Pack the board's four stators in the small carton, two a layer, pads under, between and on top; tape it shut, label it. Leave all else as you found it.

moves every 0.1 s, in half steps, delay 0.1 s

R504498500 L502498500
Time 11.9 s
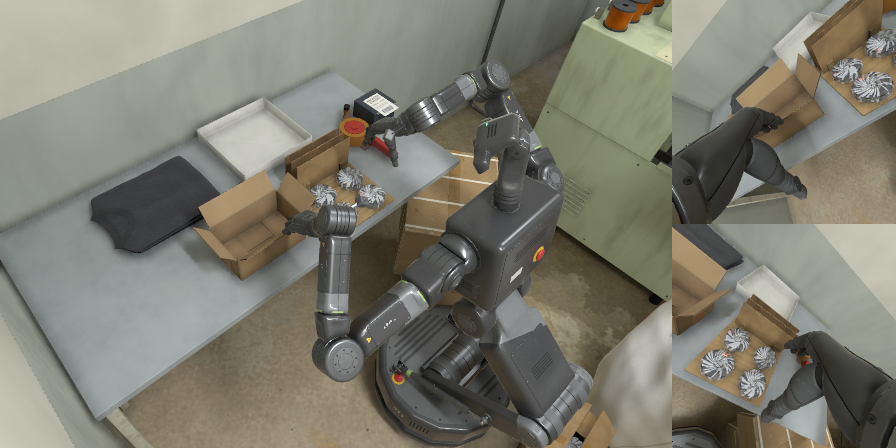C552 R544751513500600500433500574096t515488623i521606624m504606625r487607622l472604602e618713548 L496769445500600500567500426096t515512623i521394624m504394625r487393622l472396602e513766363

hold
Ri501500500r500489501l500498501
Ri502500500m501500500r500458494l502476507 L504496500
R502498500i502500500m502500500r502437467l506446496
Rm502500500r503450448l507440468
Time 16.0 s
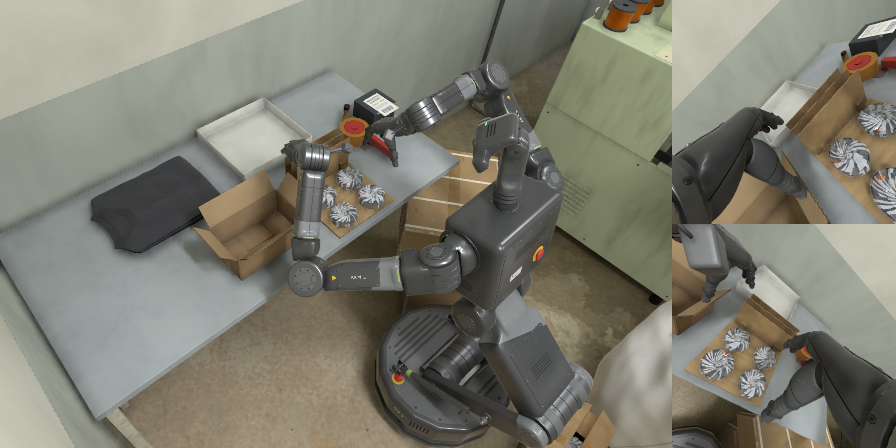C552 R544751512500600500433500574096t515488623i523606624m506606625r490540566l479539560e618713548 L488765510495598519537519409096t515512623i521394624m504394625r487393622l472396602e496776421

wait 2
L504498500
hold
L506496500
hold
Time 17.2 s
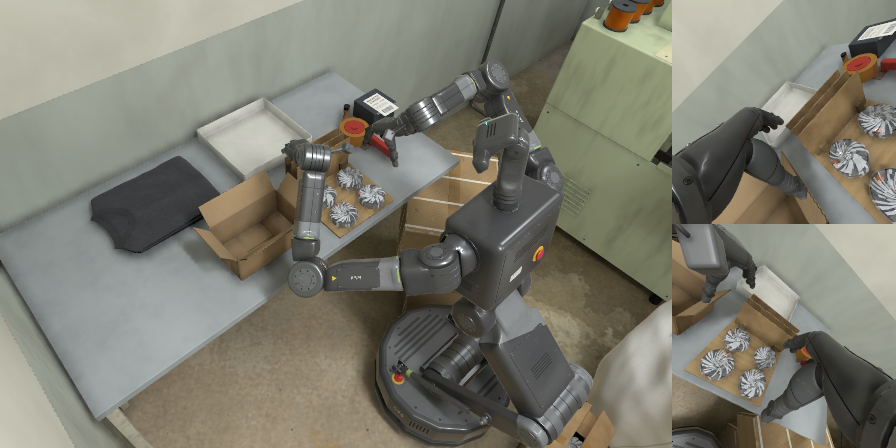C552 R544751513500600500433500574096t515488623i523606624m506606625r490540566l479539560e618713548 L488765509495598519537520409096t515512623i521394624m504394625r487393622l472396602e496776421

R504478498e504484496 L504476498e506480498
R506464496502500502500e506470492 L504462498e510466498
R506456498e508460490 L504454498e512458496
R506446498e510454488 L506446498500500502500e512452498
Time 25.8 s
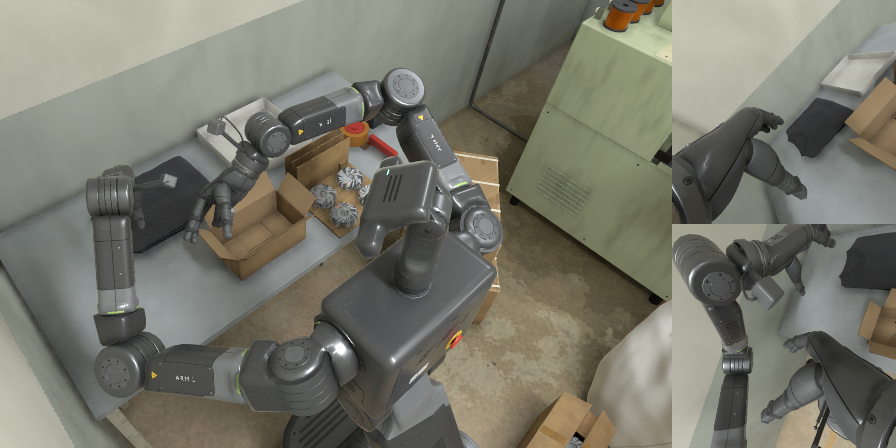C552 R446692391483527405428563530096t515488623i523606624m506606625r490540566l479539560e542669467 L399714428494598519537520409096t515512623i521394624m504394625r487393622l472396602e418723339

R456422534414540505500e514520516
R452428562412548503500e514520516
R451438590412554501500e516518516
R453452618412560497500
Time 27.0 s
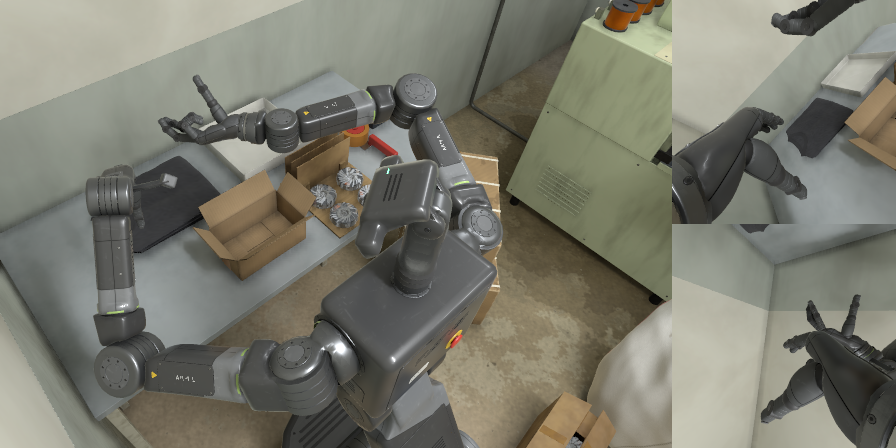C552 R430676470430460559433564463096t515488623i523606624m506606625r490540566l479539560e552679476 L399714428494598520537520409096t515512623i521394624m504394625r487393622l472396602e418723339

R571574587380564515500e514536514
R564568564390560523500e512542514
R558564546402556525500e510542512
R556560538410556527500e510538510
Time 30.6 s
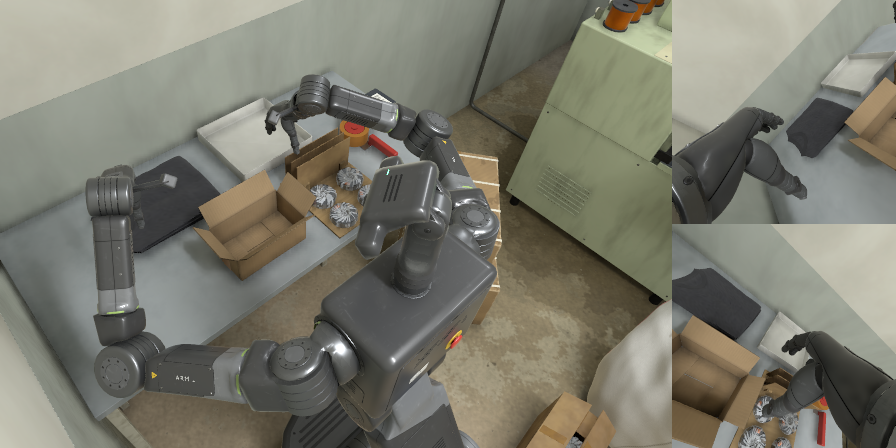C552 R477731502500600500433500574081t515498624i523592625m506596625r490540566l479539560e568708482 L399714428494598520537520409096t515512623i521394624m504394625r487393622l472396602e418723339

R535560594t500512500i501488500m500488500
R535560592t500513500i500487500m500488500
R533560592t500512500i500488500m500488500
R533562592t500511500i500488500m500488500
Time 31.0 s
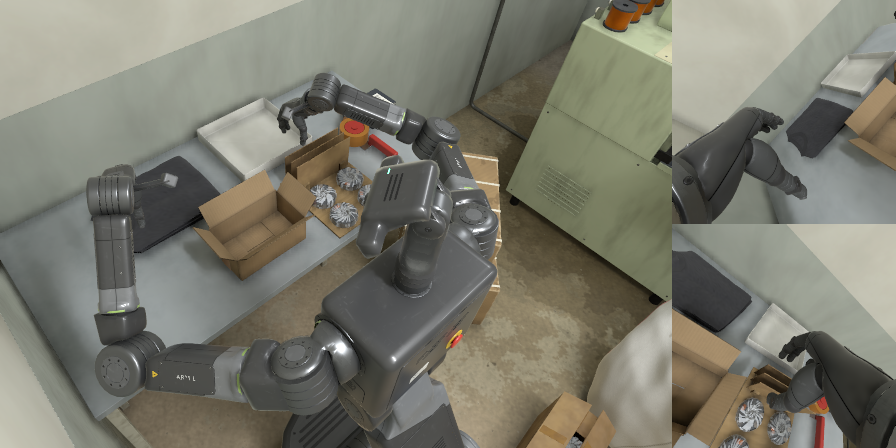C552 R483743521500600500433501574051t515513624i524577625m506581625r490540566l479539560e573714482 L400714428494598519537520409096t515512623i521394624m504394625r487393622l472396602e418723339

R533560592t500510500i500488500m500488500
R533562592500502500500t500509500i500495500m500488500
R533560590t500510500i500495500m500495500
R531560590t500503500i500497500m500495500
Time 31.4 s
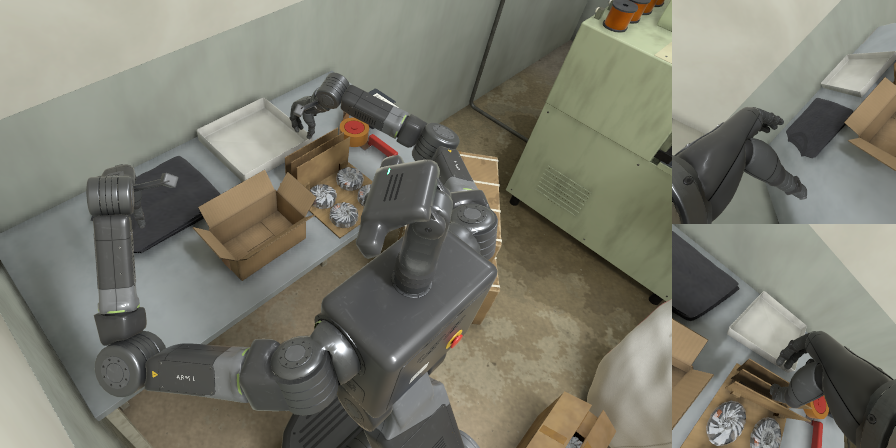C552 R489756539501600499433501575027t515525624i524567625m506567625r490540566l479539560e572717481 L400714428494598519537520409096t515512623i521394624m504394625r487393622l472396602e418723339

R531566584t500504500m500497500
R525572572t500502499m500498499
R516570548t500507498i499496499m500497498r500501498l500500498
R506556522t500501500i500499500m500499500r500501500l501500500
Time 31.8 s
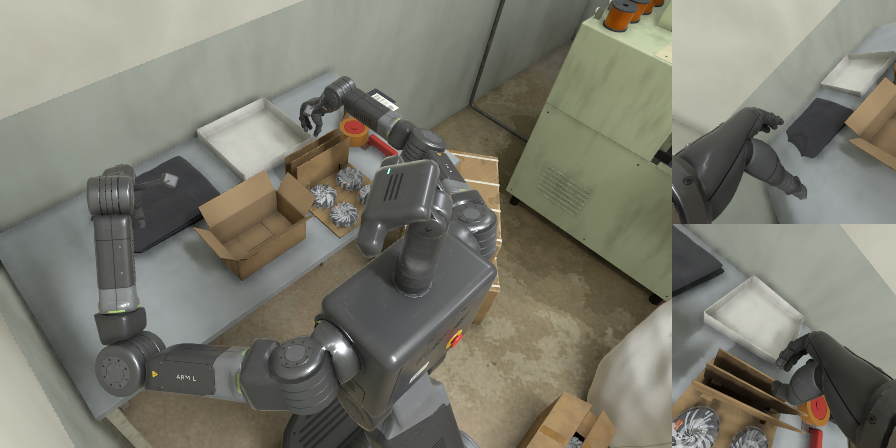C552 R494770554500600499434501575019t515529624i524563625m506564624r490540566l478539559e563720480 L400714428494598519537520409096t515512623i521394624m504394625r487393622l472396602e418723339

R502532504t500503500i500498500m500498500r500500499l500500499
R502510498t501507498i500497499m500496499r500500497l500501498
Rt500499500i500502500m500501500r500500501l500500501
Rm500502501l500500501
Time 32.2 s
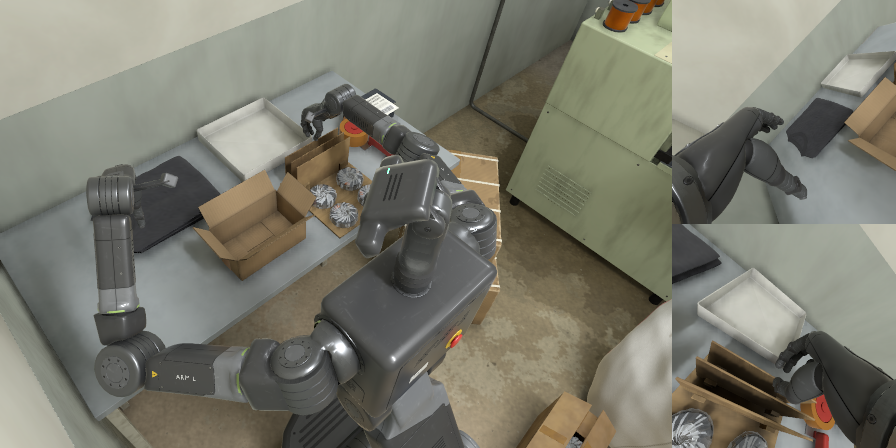C552 R494775555500600499434501575012t516534623i523561625m506561624r490540564l479540558e561722479 L400714428494598519537520409096t515512623i521394624m504394625r487393622l472396602e418723339

Ri500503501r500500502
Rt500498501
hold
R498496496
hold
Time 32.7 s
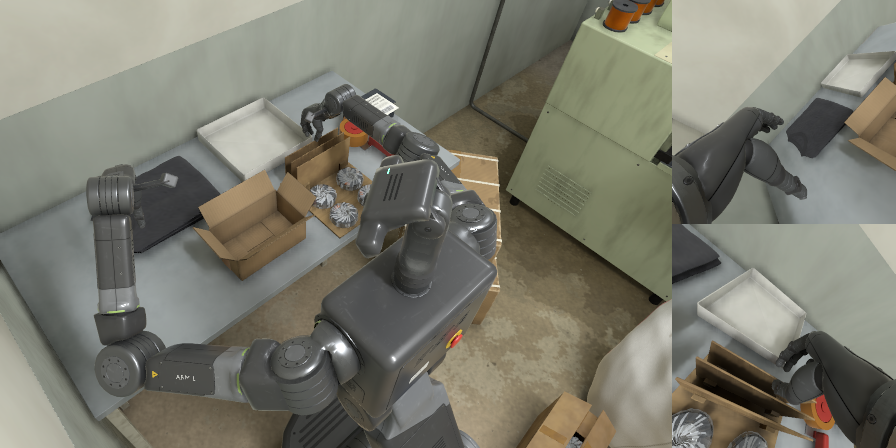C552 R494775555500600499434501575019t515529624i524564626m506564625r490540566l478539559e561722479 L400714428494598519537520409096t515512623i521394624m504394625r487393622l472396602e418723339

hold
hold
R502514496
R500530496
R500540496
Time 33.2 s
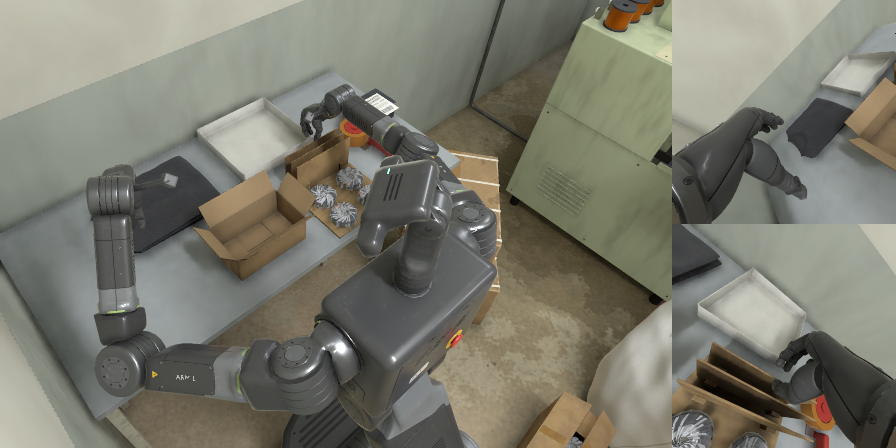C552 R493776555500600499434501575019t515529624i524564626m506564625r490540566l478539559e560723478 L400714428494598519537520409096t515512623i521394624m504394625r487393622l472396602e418723339

R500534496
R502522496502498500500
hold
hold
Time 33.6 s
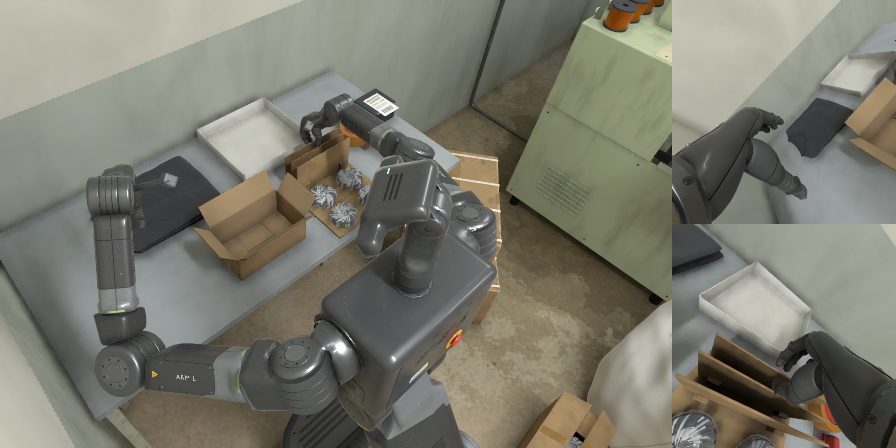C552 R493783555500600500433500574019t515529624i524564626m506564625r490540566l478539559e559725477 L400714428494598519537520409096t515512623i521394624m504394625r487393622l472396602e418723339

Rt500503500i500497500m500497500
Rt500505500i500494500m500495500
Rt500505500i500494500m500495500
Rt500504500i500494500m500495500
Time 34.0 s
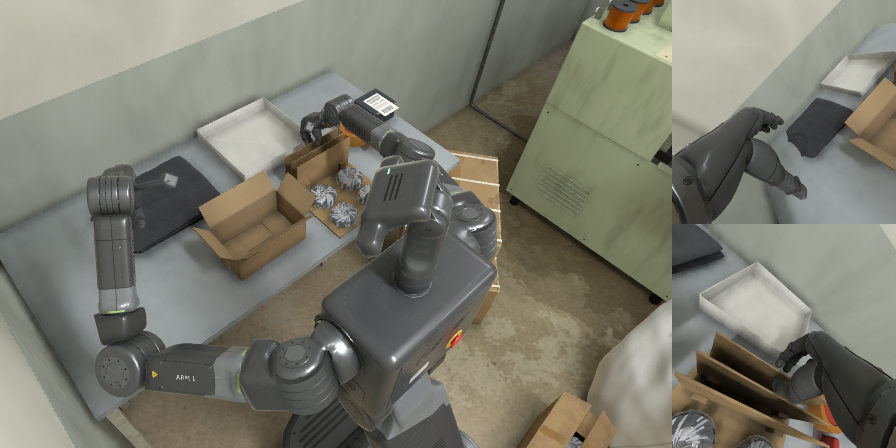C552 R493783555500600500433500574012t515533624i524560626m506560625r490540566l478539559e559725477 L400714428494598519537520409096t515512623i521394624m504394625r487393622l472396602e418723339

Rt500504500i500494500m500495500
Rt500504500i500494500m500495500
Rt500504500i500495500m500495500
Rt500505500m500496500
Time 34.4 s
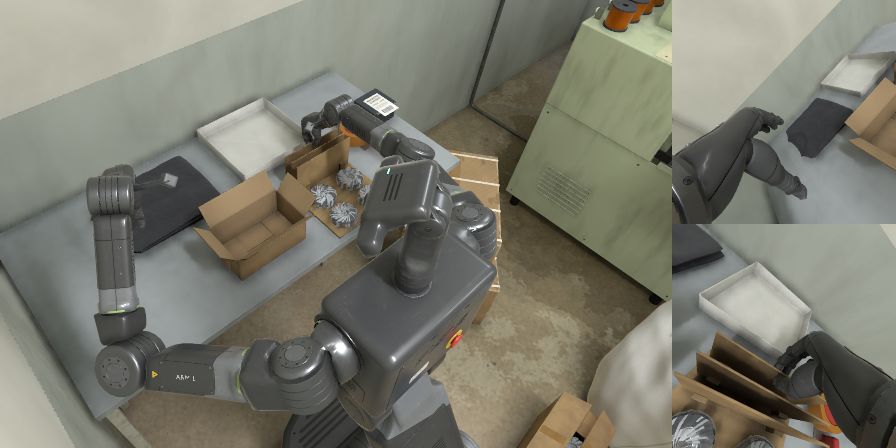C552 R493783555500600500433500574002t515537625i524553626m506554626r490540566l478539559e559725477 L400714428494598519537520409096t515512623i521394624m504394625r487393622l472396602e418723339

Rt500504499i499496499m500499499
Rt501509496i498494497m500497497r500500497l501500498
Rt501513494i498493496m500495496
Rt501513495i498494497r500500497l501500497
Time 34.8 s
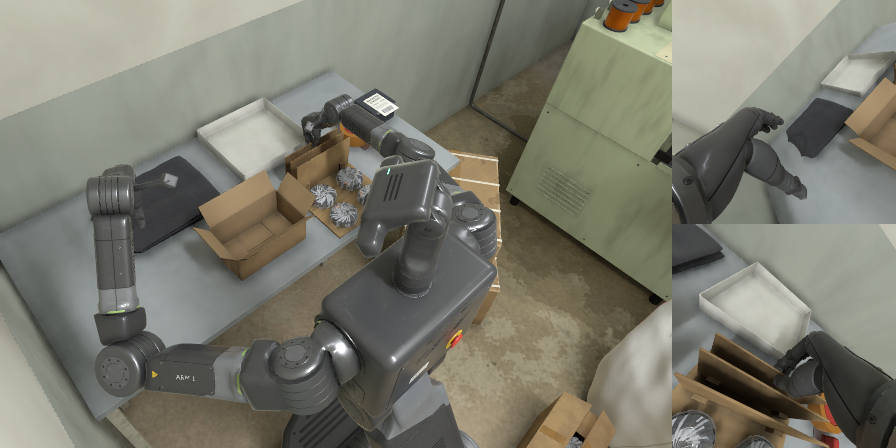C552 R493783555500600500433500574000t515538624i524552626m506552625r490540564l479539558e559725477 L400714428494598519537520409096t515512623i521394624m504394625r487393622l472396602e418723339

Ri498493497m499495498r500500497
Rl500500498
Rr500500497l500500498
hold
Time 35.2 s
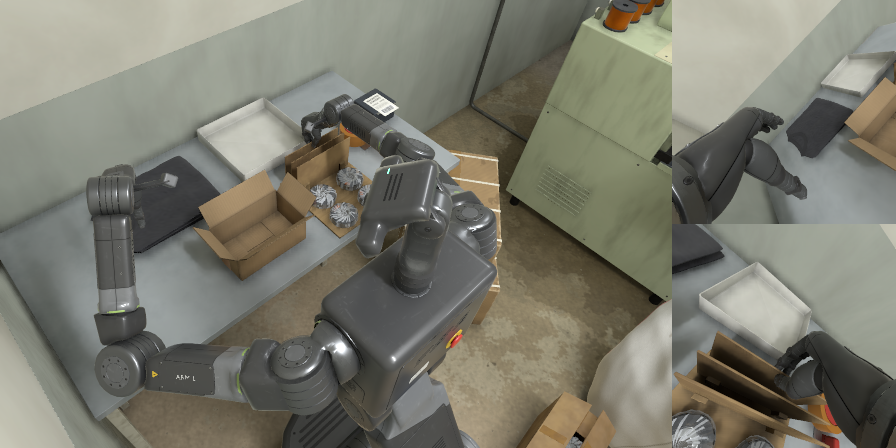C552 R493783555500600500433500574000t515539624i523552625m506552625r490540561l479539555e559725477 L400714428494598519537520409096t515512623i521394624m504394625r487393622l472396602e418723339

Rr500500497l500501498
hold
Rr500501498l500501498
hold
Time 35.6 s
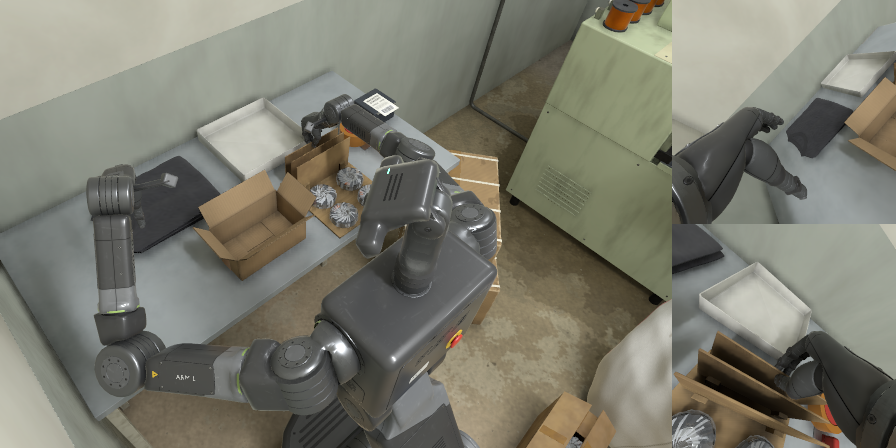C552 R493783555500600500433500574000t515539624i523552625m506552625r491540558l479540553e559725477 L400714428494598519537520409096t515512623i521394624m504394625r487393622l472396602e418723339

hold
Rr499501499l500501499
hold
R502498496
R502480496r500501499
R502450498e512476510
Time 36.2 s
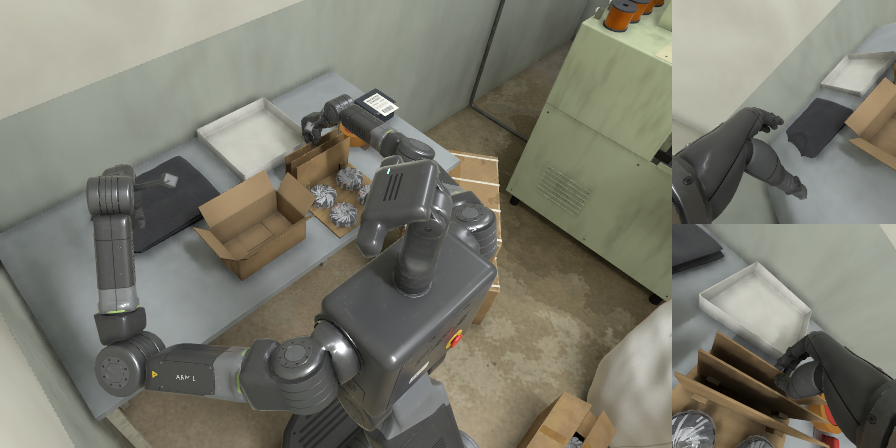C552 R493783555500600500433500574000t515539624i523552625m506552625r490542557l478542551e560725478 L400714428494598519537520409096t515512623i521394624m504394625r487393622l472396602e418723339

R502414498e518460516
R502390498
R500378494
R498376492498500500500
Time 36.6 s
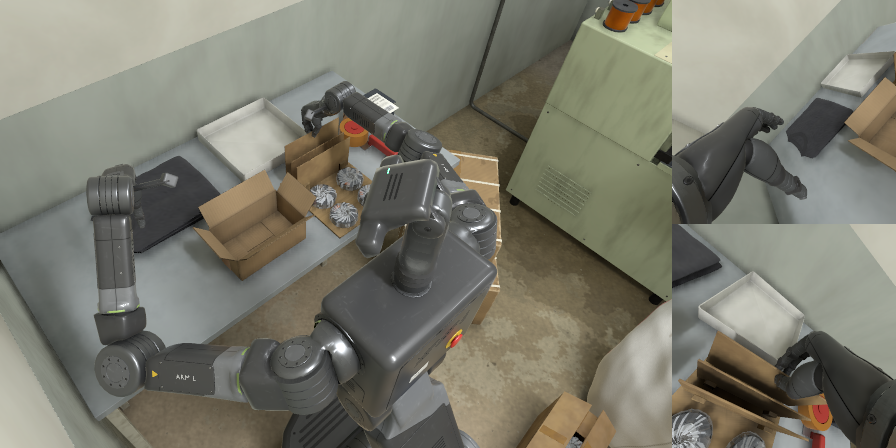C552 R493766555500600500433500574000t515541623i523550625m506551624r490542556l478542551e564717480 L400714428494598519537520409096t515512623i521394624m504394625r487393622l472396602e418723339

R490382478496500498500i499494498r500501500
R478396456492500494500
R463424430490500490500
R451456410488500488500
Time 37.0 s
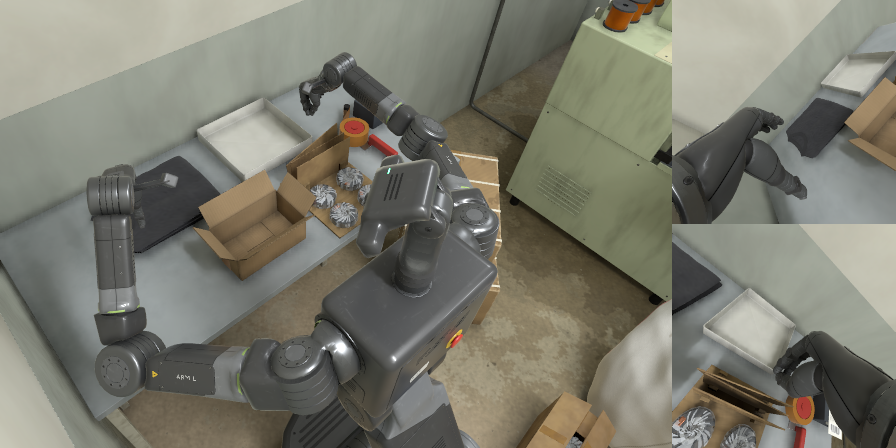C552 R490744549503600497433504574000t515542623i523550625m505550624r490543556l478542551e563708481 L400714428494598519537520409096t515512623i521394624m504394625r487393622l472396602e418723339

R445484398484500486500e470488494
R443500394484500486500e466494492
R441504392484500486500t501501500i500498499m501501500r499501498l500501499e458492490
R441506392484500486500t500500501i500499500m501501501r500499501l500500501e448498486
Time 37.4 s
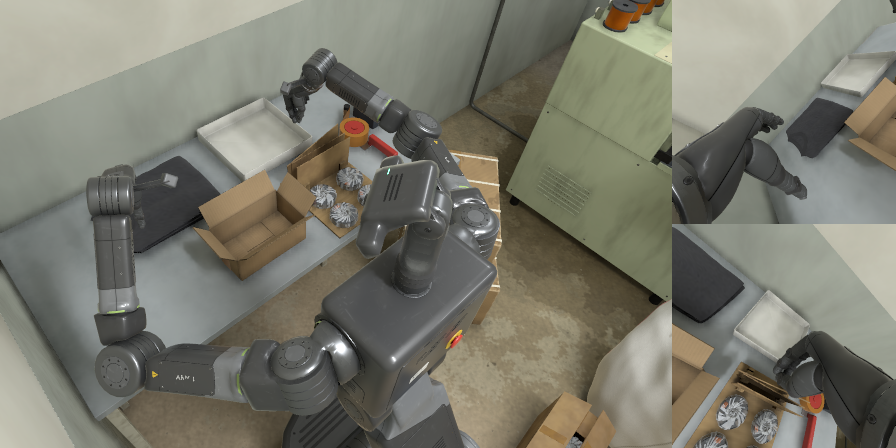C552 R480741529512599488434517573000t515542623i523550625m505550624r490543556l478542551e557707480 L400714428494598519537520409096t515512623i521394624m504394625r487393622l472396602e418723339

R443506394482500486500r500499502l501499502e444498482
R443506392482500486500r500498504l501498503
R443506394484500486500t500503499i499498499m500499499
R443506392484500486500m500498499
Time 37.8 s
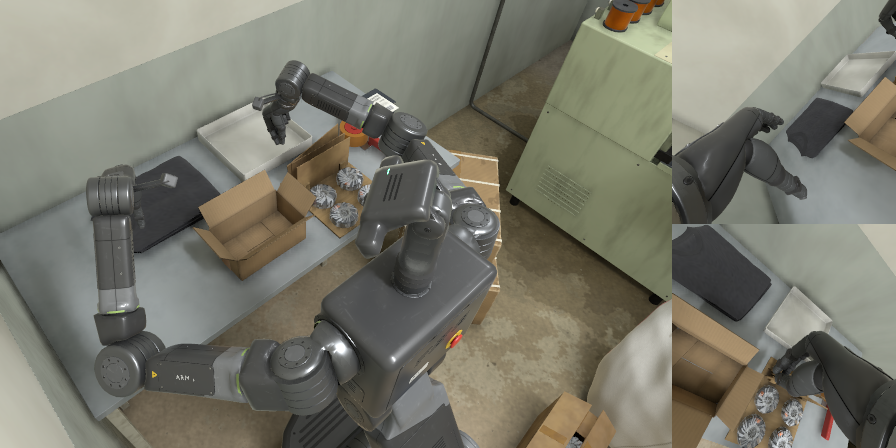C552 R469743508521595476437532571000t515541624i524550625m506551625r490542559l479541553e546706476 L399714428494598519537520409096t515512623i521394624m504394625r487393622l472396602e418723339

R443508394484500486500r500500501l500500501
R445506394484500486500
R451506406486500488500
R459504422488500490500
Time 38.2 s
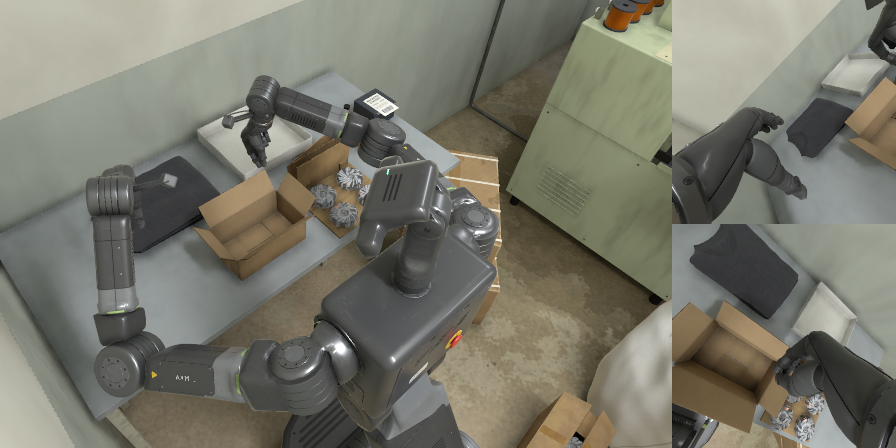C552 R458744486530589467441545567000t515541624i523550625m507551624r490541560l478540554e532707469 L399714428494598519537520409096t515512623i521394624m504394625r487393622l472396602e418723339

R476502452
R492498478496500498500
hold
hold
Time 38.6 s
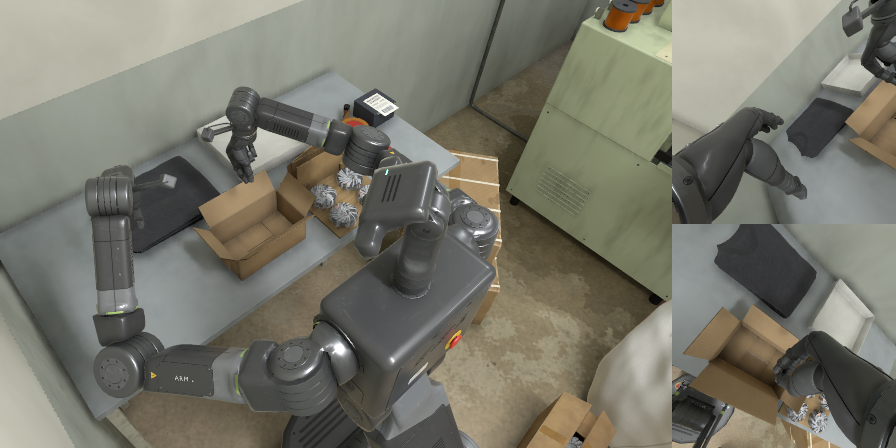C552 R453745477534586463443550565000t515541624i523550625m507551624r490541560l478540554e528706466 L399714428494598519537520409096t515512623i521394624m504394625r487393622l472396602e418723339

R504498500
R506500504502500502500
R518504526508498504500t500499500i500502500m500502500r500500502l501500501e520498516
R536510552514498506500t500493501i501510502m500508501r500498503l500500502
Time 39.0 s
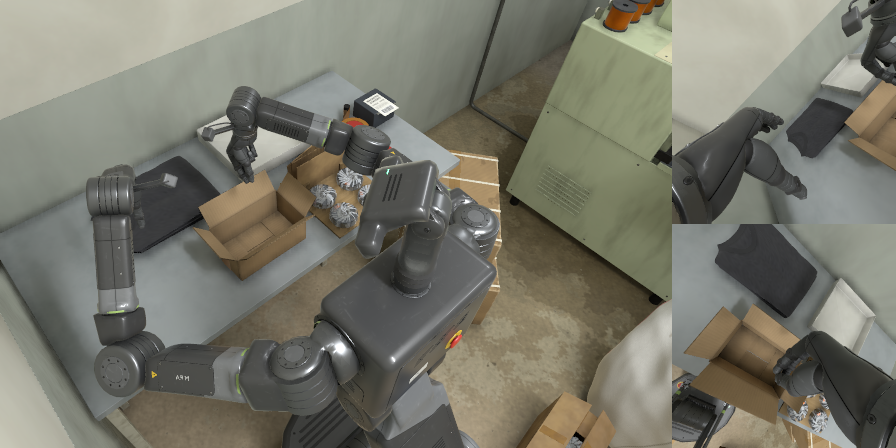C552 R454745478533587463442549565000t515541624i523550625m507551624r490541560l478540555e529707467 L399714428494598520537520409096t515512623i521394624m504394625r487393622l472396602e418723339

R555514578520496510500t500489501i502514502m500512501r500498504l500500503
R565518592524496512500i500511500m500510500l500500502
R567520599526494514500i499505499m500506500r500500502l500500502
R565520598528494512500r500500502
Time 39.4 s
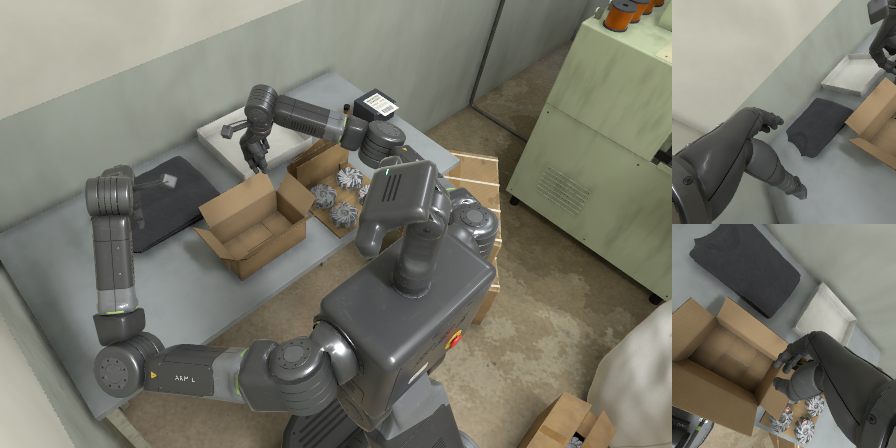C552 R463749495528593477437536569017t515531625i524563626m507562625r490539564l478540557e544710475 L399714428494598519537520409096t515512623i521394624m504394625r487393622l472396602e418723339

R565520598528494512500r500501502
R565520598528496512500e580516521
R565522598526496514500l501499501e580514517
R565522598526494514500e574514513
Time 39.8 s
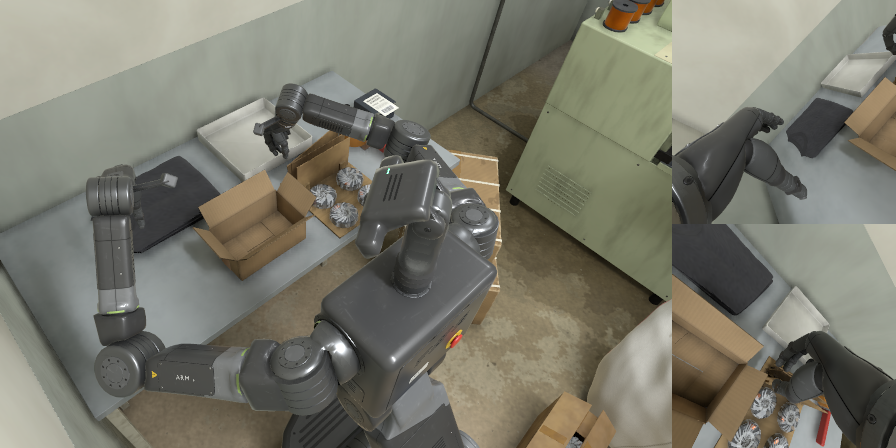C552 R475753515520598496433517572019t515530625i523564626m507564625r490540566l478540558e560713480 L399714428494598519537520409096t515512623i521394624m504394625r487393622l472396602e418723339

R567522597526494512500e570518507
R565522596528494512500e566520503
R563532592526496512500e560522500
R557542584522496512500e546524498
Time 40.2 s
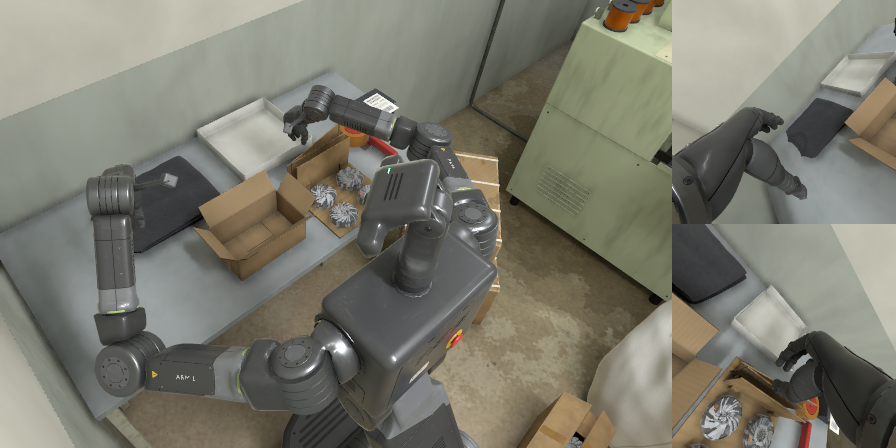C552 R487758536511598515429498570019t515530625i523564626m507564625r490540566l479539559e574717481 L400714428494598519537520409096t515512623i521394624m504394625r487393622l472396602e418723339

R540550558516498508500
R524552530
R508534508
R502512500
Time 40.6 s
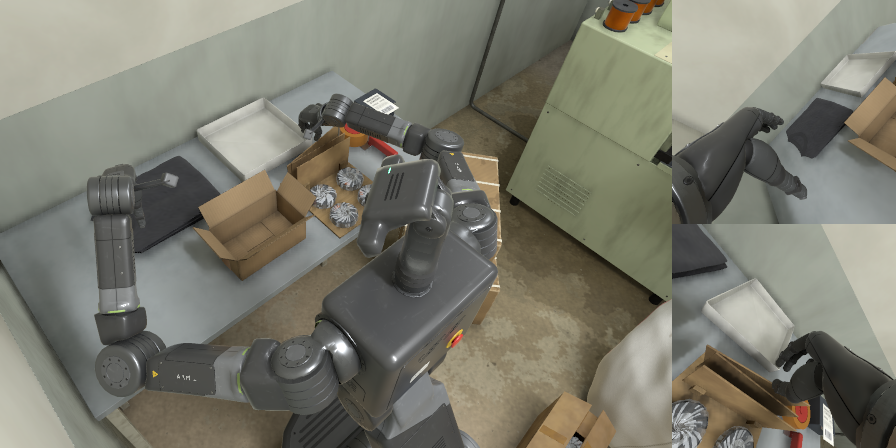C552 R494769547507597523428488569019t515530625i523564626m507564625r490540566l479539559e577721481 L400714428494598519537520409096t515512623i521394624m504394625r487393622l472396602e418723339

hold
hold
hold
R506514500
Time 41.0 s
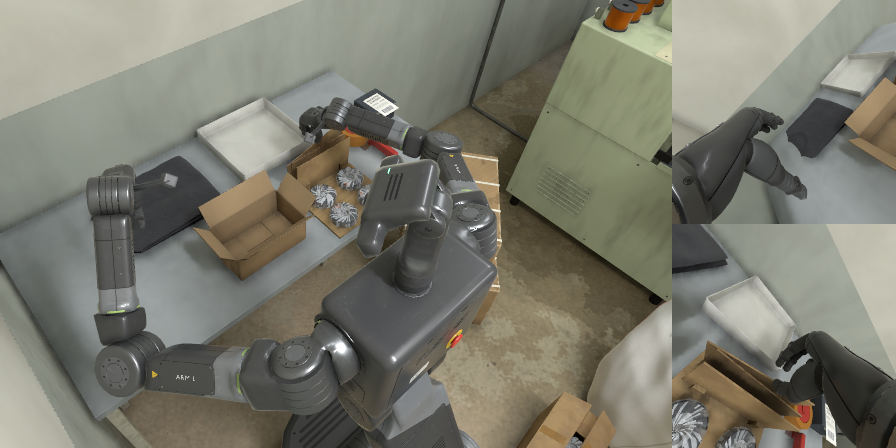C552 R494769547507597523428488569019t515530625i523564626m507564625r490540566l479539559e577721481 L400714428494598519537520409096t515512623i521394624m504394625r487393622l472396602e418723339

R508532502498500500500
R506542502
R502536500
R500522498
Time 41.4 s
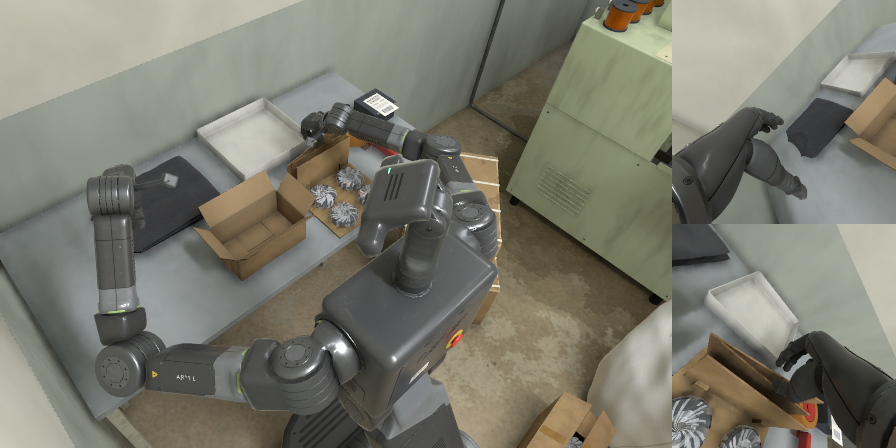C552 R495777548507597522428489569019t515530625i523564626m507564625r490540566l479539559e577724480 L400714428494598519537520409096t515512623i521394624m504394625r487393622l472396602e418723339

hold
hold
Rt500504499i500496499m500497500
Rt500507499i500494499m500495500
Rt500506500i500494500
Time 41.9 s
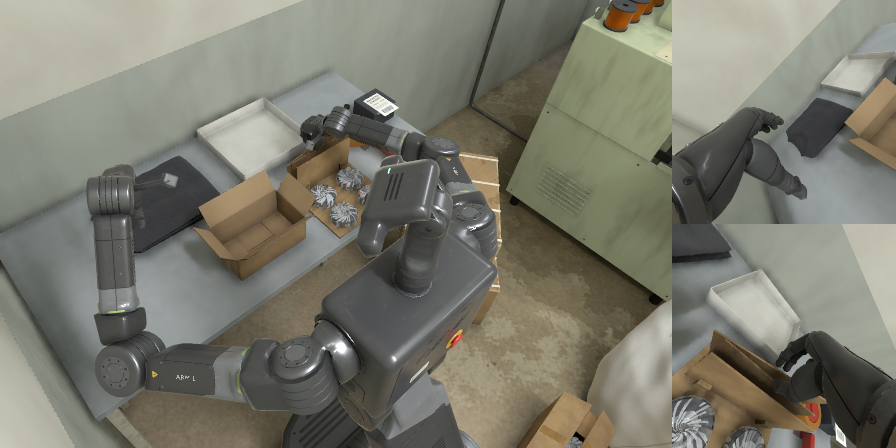C552 R495778547507597523428489569015t515532624i524562625m507562625r490540566l479539559e577725480 L400714428494598519537520409096t515512623i521394624m504394625r487393622l472396602e418723339

Ri500496500m500495500
Rt500503500i500496500m500495500
Rt500505500i500495500m500495500
Rt500505500i500495500m500495500
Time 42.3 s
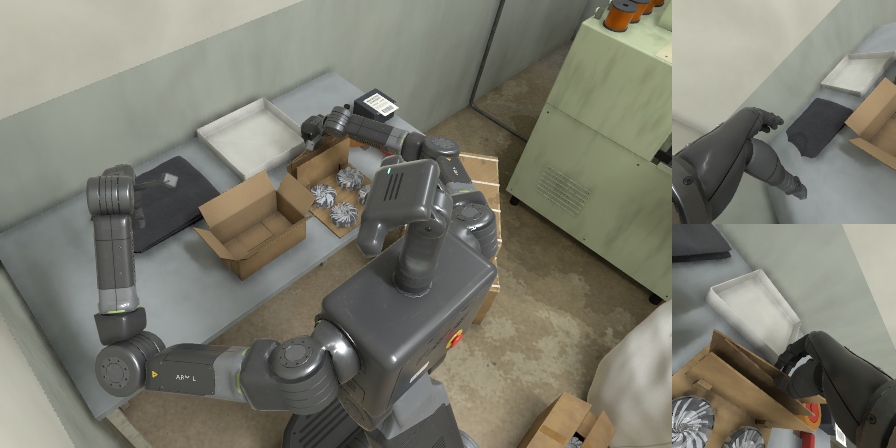C552 R495778548507597523428489569003t515537624i524556625m507556625r490540566l479539559e577725480 L400714428494598519537520409096t515512623i521394624m504394625r487393622l472396602e418723339

Rt500503500i500495500m500495500
Rt500505498i499498499m499498499r500500499
Rt501510496i499497498m499497497r500500497l500500498
Rt502514494i498496497m499496496
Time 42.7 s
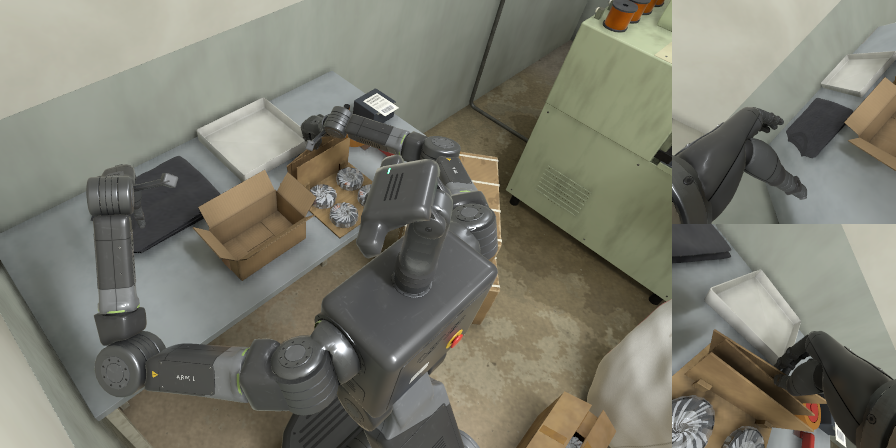C552 R495778547507597523428489569000t515538625i524553626m506553626r490540566l479539559e577725480 L400714428494598519537520409096t515512623i521394624m504394625r487393622l472396602e418723339

Ri499495497r500500497l501500497
Rt501512496i499493498m500494498r500500497
Rr500500497l501501498
Rr500500497l500500498
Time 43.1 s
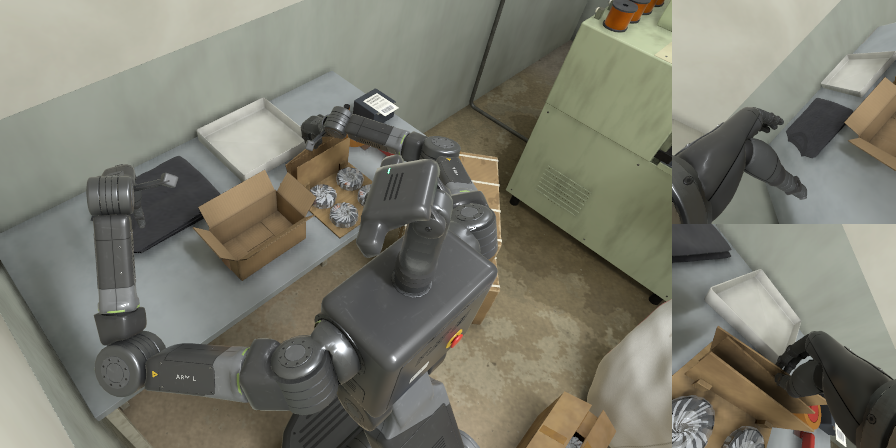C552 R495778548507597523428489569000t515540624i524554625m506554625r490540562l479539556e577725480 L400714428494598519537520409096t515512623i521394624m504394625r487393622l472396602e418723339

hold
R502482498r500500497l500500498
R502454498
R500424500496500502500r500501498l500501498
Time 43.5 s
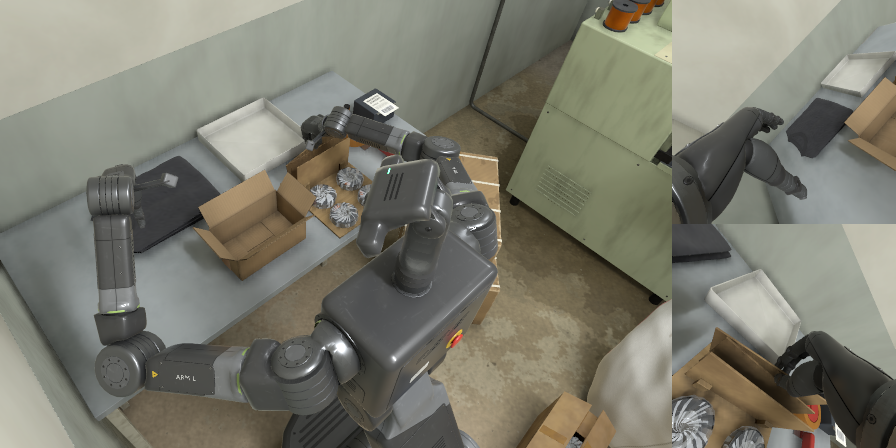C552 R495776548507597523428489569000t515540624i524553626m507553625r490540559l479540554e577724480 L400714428494598519537520409096t515512623i521394624m504394625r487393622l472396602e418723339

R498404500490502504500
R498392502484504506500e486450512
R496384504478506506500i498494497m499494497r499501499l500501499e474442510
R488388494474508504500
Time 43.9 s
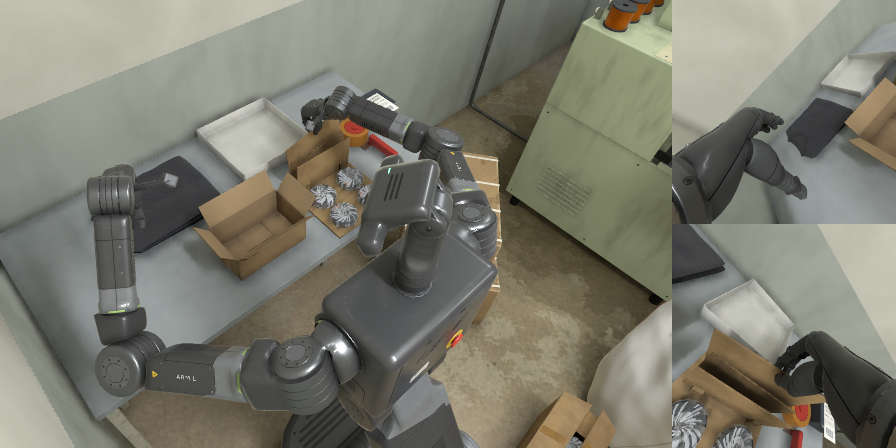C552 R494757548504599515430492571000t515540624i524553626m507553625r490541558l478541552e576714482 L400714428494598519537520409096t515512623i521394624m504394625r487393622l472396602e418723339

R474402470472506502500
R460430442472504496500r500501499
R449462418476502490500
R443490404480502486500
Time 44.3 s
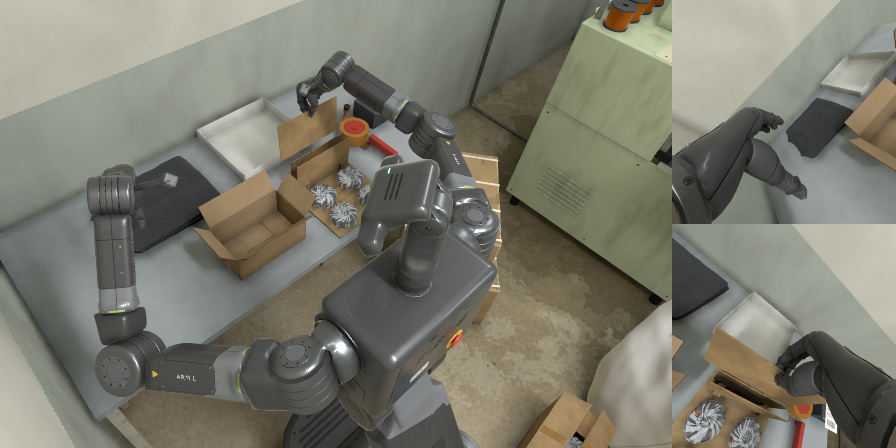C552 R489740540505600496433506574000t515540624i524553625m506553625r490542556l478541551e566707482 L400714428494598519537520409096t515512623i521394624m504394625r487393622l472396602e418723339

R443504402484502486500
R441506400484500486500e452492488
R441506400484500486500
R443506402484500486500
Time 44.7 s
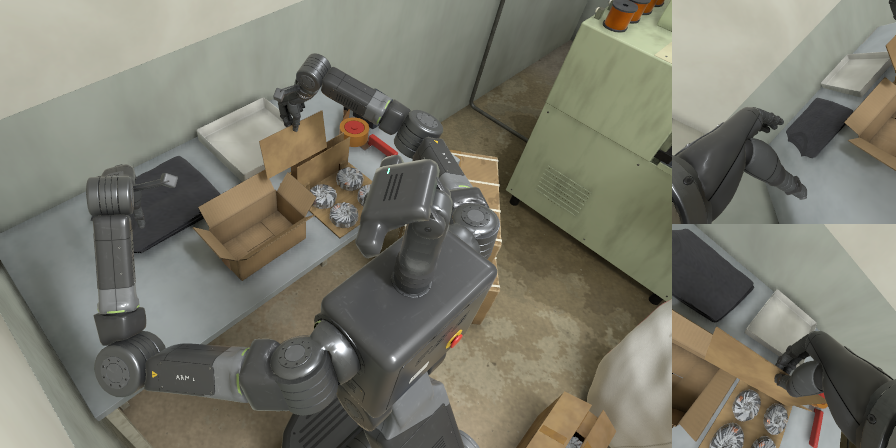C552 R477741520514598484434521573000t515540624i524553625m506553625r490542556l478541551e557705480 L400714428494598519537520409096t515512623i521394624m504394625r487393622l472396602e418723339

R443508400484500486500
R443508402484500486500
R443508400484500486500
R445508402484500486500
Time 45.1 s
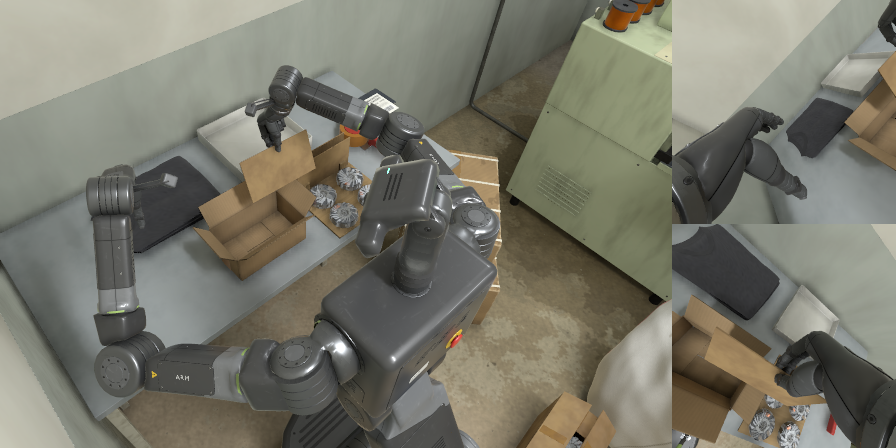C552 R466743500524594474438535570000t515540624i524553625m506553625r490542556l478541551e544706475 L399714428494598519537520409096t515512623i521394624m504394625r487393622l472396602e418723339

R443508402484500486500
R451506412486500488500e430494461
R461504430490500492500e450490468
R478502456494500494500e466492476
